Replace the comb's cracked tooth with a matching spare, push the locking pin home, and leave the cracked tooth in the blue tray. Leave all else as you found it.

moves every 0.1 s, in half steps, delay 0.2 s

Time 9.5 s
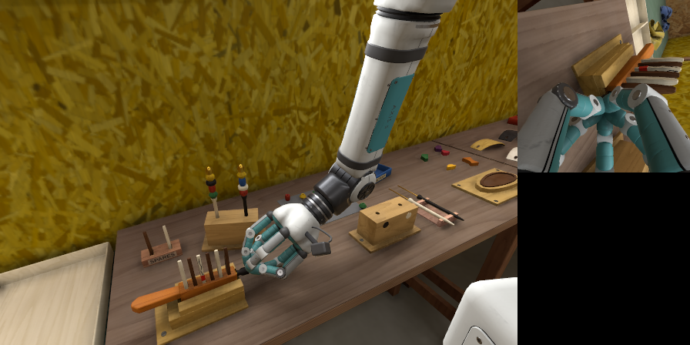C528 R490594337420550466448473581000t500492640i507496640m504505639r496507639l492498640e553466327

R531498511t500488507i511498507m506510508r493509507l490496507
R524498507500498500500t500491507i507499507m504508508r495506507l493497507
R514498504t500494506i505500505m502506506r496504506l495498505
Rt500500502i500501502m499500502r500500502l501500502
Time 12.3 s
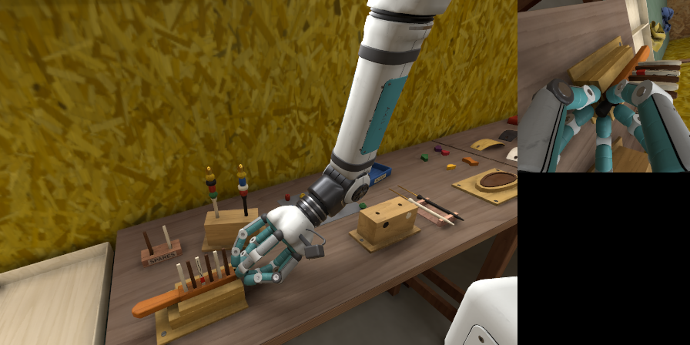C528 R486594335421550465448473581023t500480647i518494646m511516646r488516647l481494647e551467326

Rt500504500i498501501m499498501r502497500l504501500
Rt500505500i497502501m498497501r503496500l505502500
Rt500505500i496502501r503496500
Rt500505500i495502500m497496500r503496500l505502500
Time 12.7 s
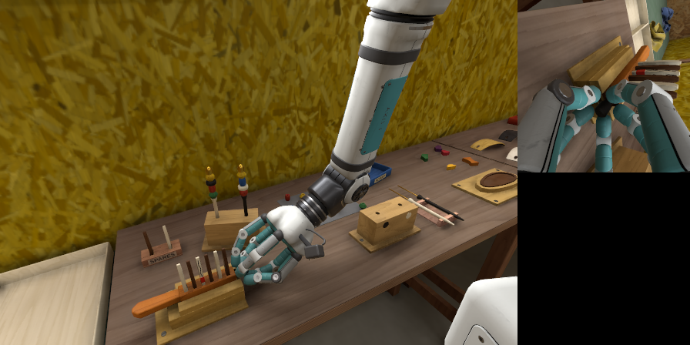C528 R486594335421550465448473581021t500482647i517493646m511515646r489515647l483494647e551467326

Rt500505500i495502500m497496500r503496500l505502500
Rt500505500i500500499m500499500r503496500l501500500
Rt500502499i497501499m499498499r502498499l504501498
Rt500514490i479507486m488483486r513483486l521507485
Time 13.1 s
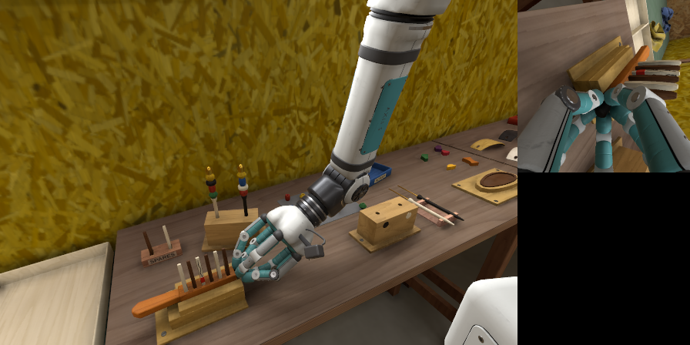C528 R486594335421550465448473581012t500487647i514495648m509512647r492511648l486496648e551467326

Rt500525480i465511471m479471471r521472470l535511470
R502498497t500527479i463512467m478469467r522470467l536512467
hold
Rr522470467l535511468
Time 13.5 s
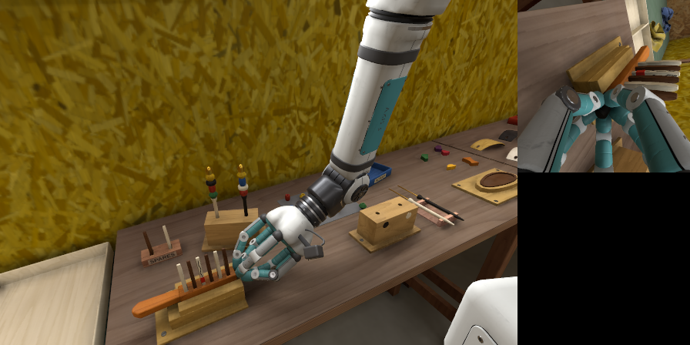C528 R486594335421550465448473581008t500489646i512495646m507511646r493509646l488496646e551467326

Rt500526480i464513467m479469468l536511468
Rt500528478i462514464m478467465r524469464l537512465
Rt500529477i461514462m477467463r524468462l538512463
R504498500
R509498501
R512498503
R516496505
R516496505
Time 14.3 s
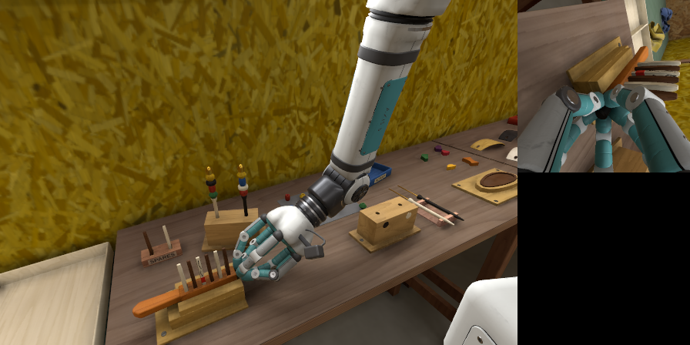C528 R486594335420549465448473581007t500489645i512495646m507511645r493509646l489496646e551467327

R516498505
R514498504
hold
hold
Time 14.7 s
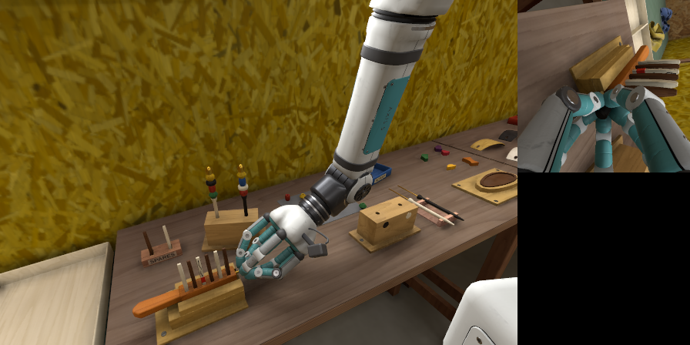C528 R488594336420549465448473581007t500489645i512495646m507511645r493509646l489496646e552467327

Ri462515462m478466464l538512464
hold
hold
hold
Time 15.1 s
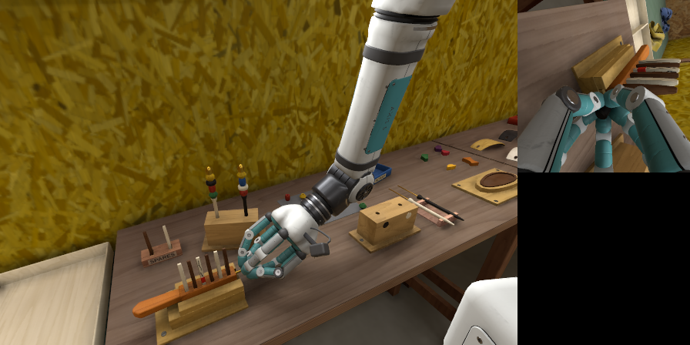C528 R488594336420549465448473581007t500489645i512495646m507511645r493509646l489496646e553467327

hold
R514498504
R524498507
R537498513r525468461
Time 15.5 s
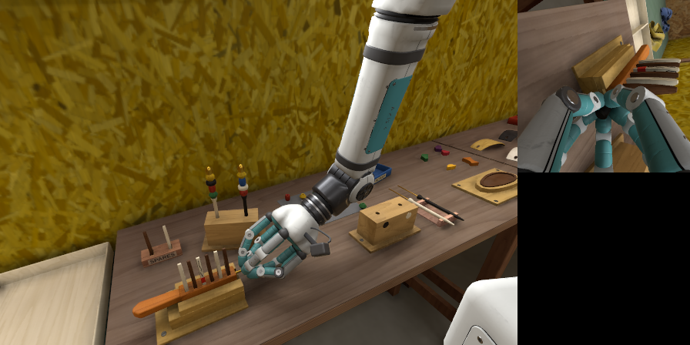C528 R488594336420549465448473581007t500489645i512496646m507511645r493509646l489496646e553467327

R544498517
R540498515
R532498512
R521498508
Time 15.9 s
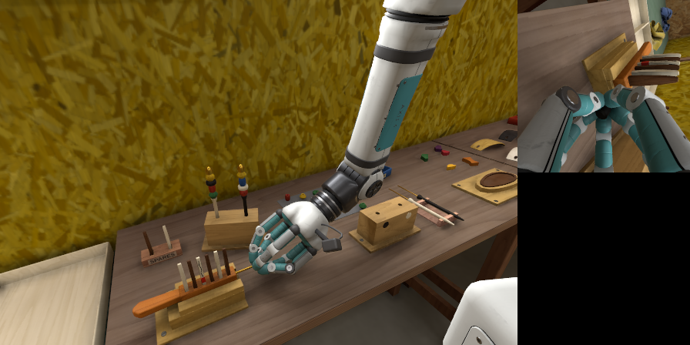C528 R494594339420549465448473581007t500489645i512496646m507511645r493509646l489496646e556467329

hold
hold
hold
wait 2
Rt500505494i485506488m493487489r509489489l512504490
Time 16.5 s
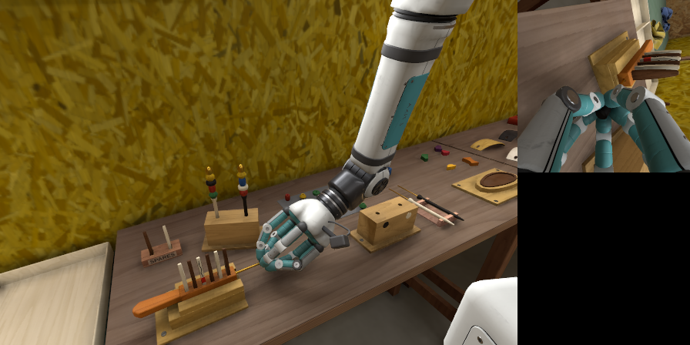C528 R497594340420549465448473581007t500489645i512496646m507511645r493509646l489496646e559467330

Rt500488499i508498500m505506500r495507500l492498500
Rt500473507m509512505
Rt500470508i508498500m511516507r495507500l492498500
Rt500469506i508497499m511516506r495507500l492497499
Rt500468502i505498501m511516505r497504501l492497500
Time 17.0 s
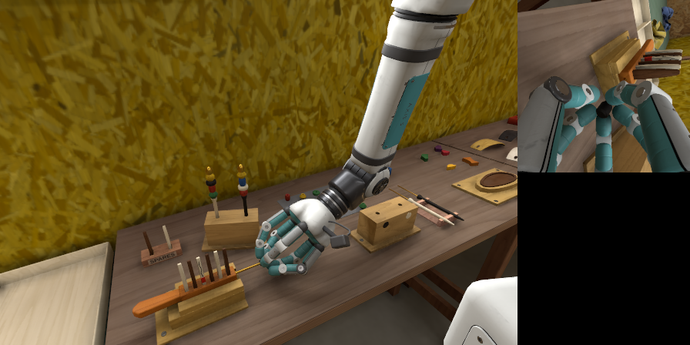C528 R497594340420550465448473581028t500473648i517494645m513517647r490514645l484495645e559467330

Rt500468499i502499501m512516503l490496501
Rt500468496i499501502m512516502l492497502
Rt500469492m512517501r500500501
Rt500472490m512517499
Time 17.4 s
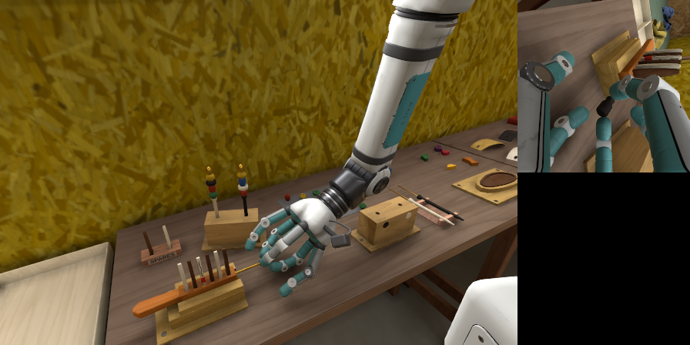C528 R497594340421550465448473581068t500439653i523492646m524534653r486518646l476492645e559467330

Rt500480492m512517498
Rt500487494m512517496
R504496498t500492496m512516495
R509492501t500493497m512516494
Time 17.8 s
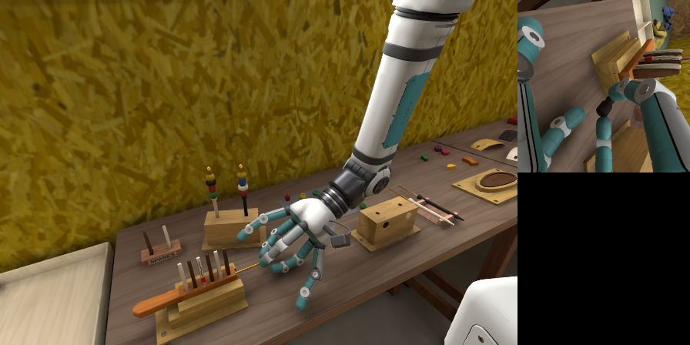C528 R497594340421550465448473581110t500402642i521493647m540555653r486519647l471490646e559467330

R514486504501500498500m512516493
R512476503506496494500m511515492
R503468499512492488500m509512492
R491460495516486481500m507510493
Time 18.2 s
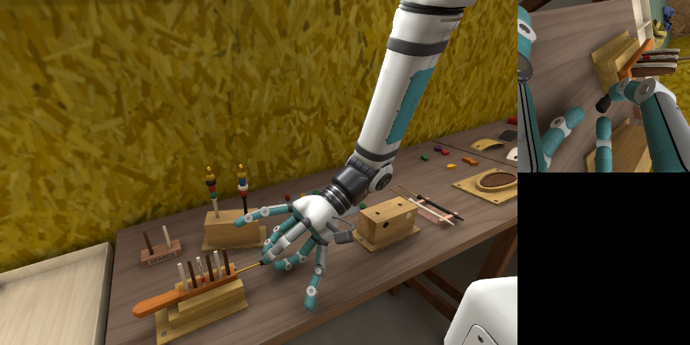C528 R499593341421550465448473581129t500394639i521493647m552572648r486519647l471490646e560465329

R482456491520484477500m507509492
R478456489523482474500m507509491
R479456488523482474500m506508492
R478454489522482476500m505507493
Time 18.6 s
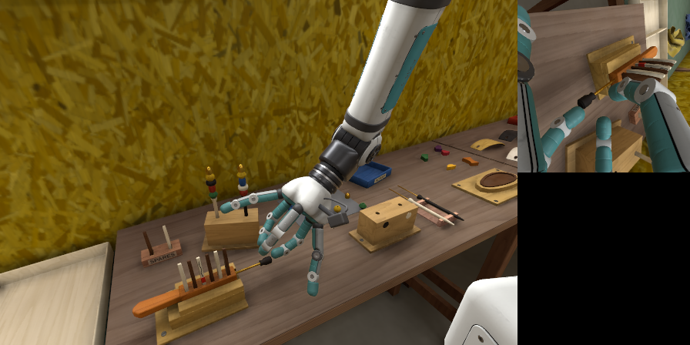C528 R497585340433566466436472571141t500394638i521493647m563586638r486519647l471490646e558454321

R478454489522482476500
R475460487522482476500m502503497
R471464485522482476500
R466472482522482476500
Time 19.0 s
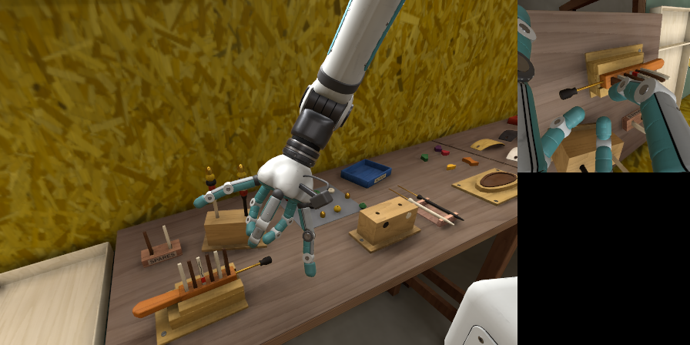C528 R493577338449580469423474559147t500394638i521493647m568594631r486519647l471490646e555443307

R460480481523482474500
R455488478523482474500
R451494478522484476500
R450498475522484476500
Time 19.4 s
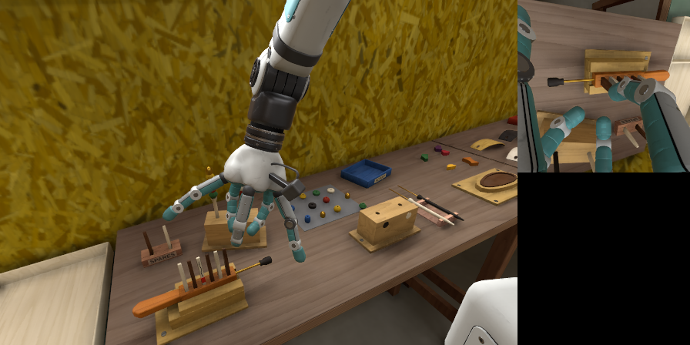C528 R485572335471594479411482542148t500394638i521493647m569595629r486519647l471490646e550438297

R451498473522482476500
R456498476520484477500
R462496482517488482500
R475498487513490487500
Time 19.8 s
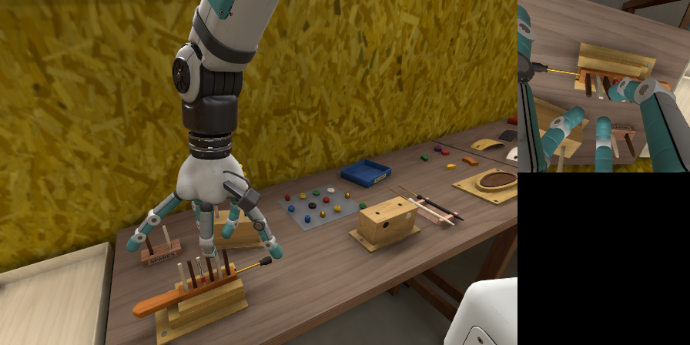C528 R474571330491599492404493528148t500394638i521493647m569595629r486519647l471490646e542440291

R485498491507494492500
R494498494504498498500
hold
R504498498500500500500
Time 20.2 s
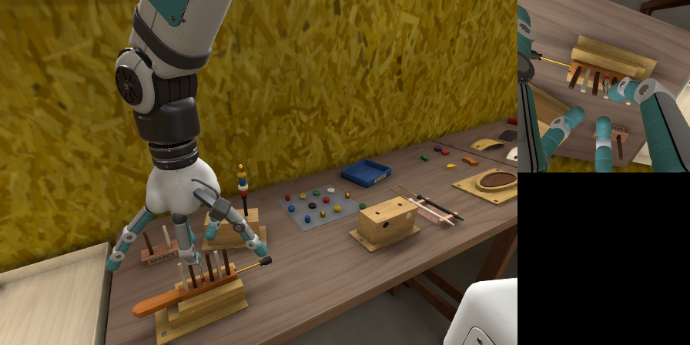C528 R469571328500600500402500522148t500394638i521493647m569595629r486519647l471490646e536442287

hold
R503500499
R503506499
R504514498
R505524499
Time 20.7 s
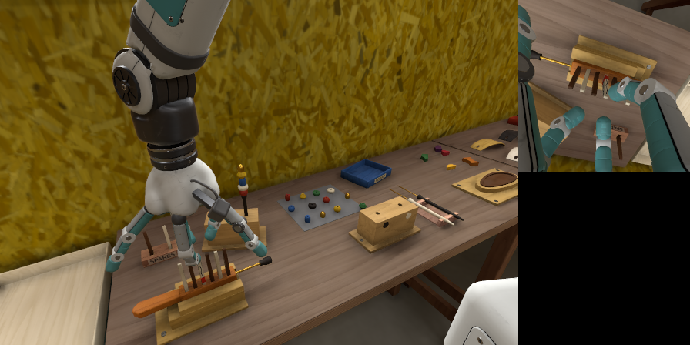C528 R469571328500600500402500522148t500394638i521493647m569595629r486519647l471490646e535442287

R505532499
R504532498
R504526498
R503518499500500500500
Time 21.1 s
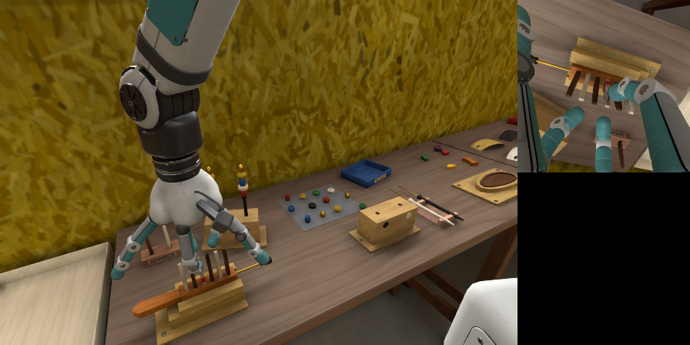C528 R470577328500600500402500522148t500394638i521493647m569595629r486519647l471490646e534444288

R503514499
R501508498
hold
hold
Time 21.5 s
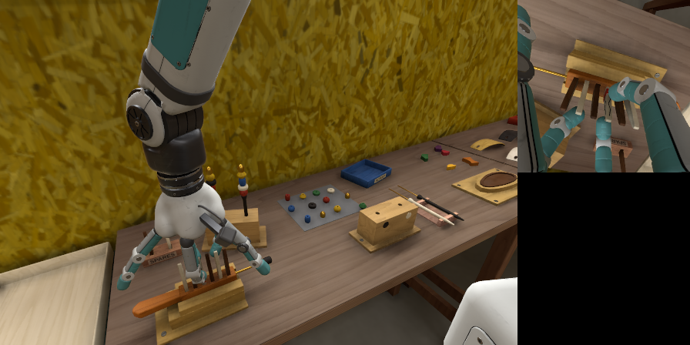C528 R470582328500600500402500522148t500394638i521493647m569595629r486519647l471490646e531447290

hold
R504498498t500496497i492502500r505493500l492498500
Rt500483486
Rt500483485i492502500r505493500
Ri495502500r504495500
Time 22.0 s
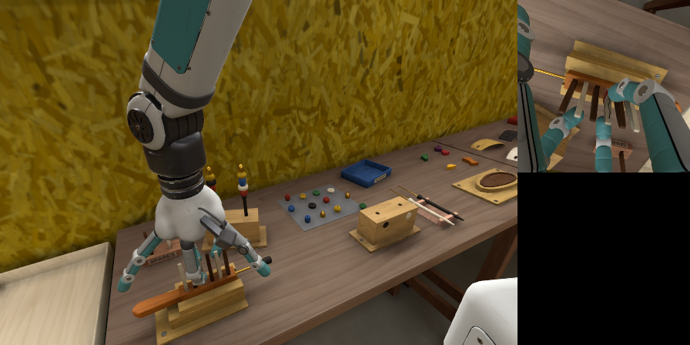C528 R470582328500600500402500522148t500392637i519494647m569595629r488516647l468490646e531447290

Rt500496496
Rt500498498r502498499
Ri498501499
Ri497501498r502498498
